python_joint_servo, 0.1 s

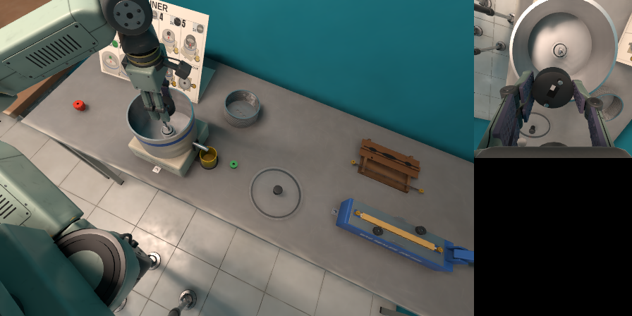R joints -95 112 61 111 57 107 31, 544 201 259, 0 -1 -100, 84 54 -1, 52. Torso joints 575. Base. Camera 377 -144 726, 35 22 -91, 65 -76 7
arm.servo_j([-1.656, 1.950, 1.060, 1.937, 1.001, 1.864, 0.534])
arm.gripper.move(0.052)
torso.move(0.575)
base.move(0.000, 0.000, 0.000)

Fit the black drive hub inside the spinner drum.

arm.servo_j([-1.699, 1.930, 1.127, 1.950, 1.060, 1.819, 0.442])
arm.gripper.move(0.044)
